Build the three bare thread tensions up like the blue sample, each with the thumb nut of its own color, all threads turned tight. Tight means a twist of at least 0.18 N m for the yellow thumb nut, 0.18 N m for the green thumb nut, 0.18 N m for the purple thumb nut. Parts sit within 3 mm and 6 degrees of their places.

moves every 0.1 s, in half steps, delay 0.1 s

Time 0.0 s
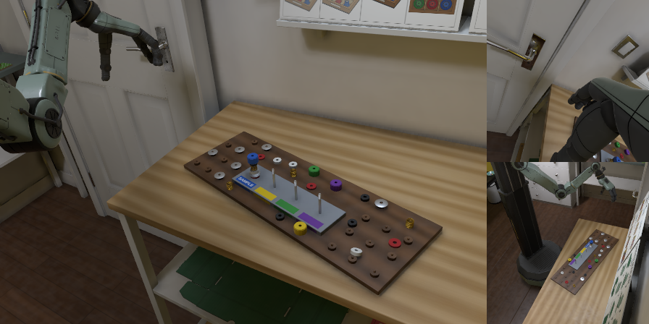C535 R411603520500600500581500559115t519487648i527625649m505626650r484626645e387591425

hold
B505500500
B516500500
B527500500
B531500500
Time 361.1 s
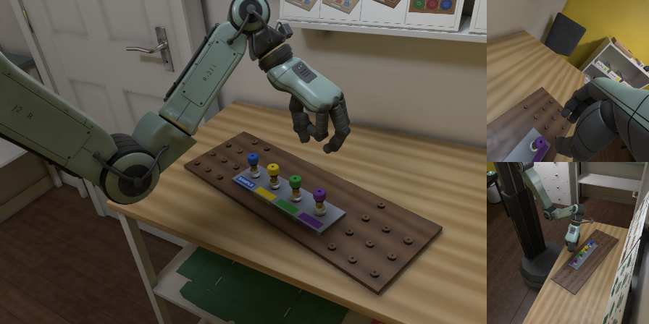C535 R522614425500600500579500439036t519528648i531584650m508584650r486548579e436601397

done
